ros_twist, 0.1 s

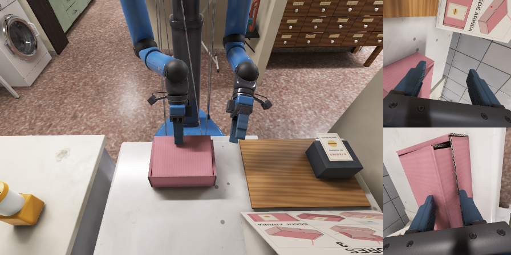R 551 -26 106, 52 0 -85, -85 0 -52, 44. L 596 159 162, 86 -21 -46, 47 2 88, 75. Base. Camera 972 16 673, -63 0 -77, 1 100 -1

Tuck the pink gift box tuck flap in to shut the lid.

right_twist: {linear: {x: -0.008, y: 0.000, z: -0.067}, angular: {x: 0.00, y: 0.07, z: 0.00}}
right_gripper: {position: 0.044}
left_twist: {linear: {x: -0.055, y: 0.181, z: 0.008}, angular: {x: 0.26, y: 0.27, z: 0.37}}
left_gripper: {position: 0.076}
cmd_vel: {linear: {x: 0.000, y: 0.000}, angular: {z: 0.00}}
